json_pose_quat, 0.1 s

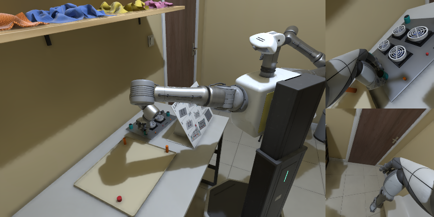R 426 -520 363, 0 0 -100, 100 0 0, 104, tips 9 -10 133, 25 112 135, 7 113 135, -11 113 131. L 494 497 37, 0 1 -100, -96 -26 0, 17, tips 16 -33 134, 25 -69 136, 6 -64 134, -11 -46 60. Base. Camera -538 856 819, 78 -38 -49, -46 -89 -5
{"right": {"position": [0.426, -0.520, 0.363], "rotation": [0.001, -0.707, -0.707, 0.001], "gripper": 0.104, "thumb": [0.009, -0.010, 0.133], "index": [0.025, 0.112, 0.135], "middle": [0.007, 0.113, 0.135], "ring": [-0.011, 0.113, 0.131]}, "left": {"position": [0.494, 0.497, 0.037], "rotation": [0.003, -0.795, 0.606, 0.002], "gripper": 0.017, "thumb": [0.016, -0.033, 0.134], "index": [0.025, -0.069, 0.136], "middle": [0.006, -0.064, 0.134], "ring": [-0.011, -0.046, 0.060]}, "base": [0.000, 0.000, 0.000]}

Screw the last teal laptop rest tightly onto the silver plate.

{"right": {"position": [0.427, -0.522, 0.362], "rotation": [0.001, -0.707, -0.707, 0.000]}, "left": {"position": [0.496, 0.496, 0.037], "rotation": [0.002, -0.787, 0.617, 0.000], "gripper": 0.002, "thumb": [0.016, -0.054, 0.127], "index": [0.024, -0.056, 0.131], "middle": [0.006, -0.060, 0.132], "ring": [-0.011, -0.045, 0.061]}}
